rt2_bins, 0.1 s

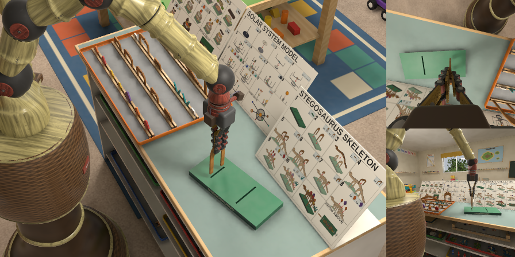R 634 47 163, 0 -1 -100, -79 61 -1, 4. Camera 743 -1068 1466, -11 67 -74, 99 16 -1

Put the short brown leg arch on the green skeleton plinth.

0 127 128 122 134 127 128 254
